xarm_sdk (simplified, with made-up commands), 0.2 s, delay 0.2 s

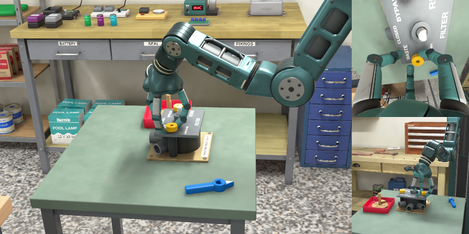R 534 57 958, 0 0 -100, -95 32 0, 39, tips 0 -27 152, 26 15 153, -22 13 152. Base. Camera -54 964 1485, 47 -77 -43, -86 -51 -4
arm.set_servo_cartesian([533.7, 56.9, 957.7, 179.9, -0.1, -108.9])
arm.set_gripper_position(222)
arm.move_thumb(0.0, -27.5, 152.5)
arm.move_index(25.8, 14.9, 153.5)
arm.move_middle(-22.1, 12.8, 152.4)
base.move(0.0, 0.0, 0.0)

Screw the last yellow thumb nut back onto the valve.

arm.set_servo_cartesian([506.4, 78.3, 957.7, 179.9, 0.1, -109.0])
arm.set_gripper_position(216)
arm.move_thumb(0.0, -26.7, 152.5)
arm.move_index(22.4, 12.6, 151.5)
arm.move_middle(-22.4, 13.0, 152.3)
base.move(-0.2, 0.0, 0.0)
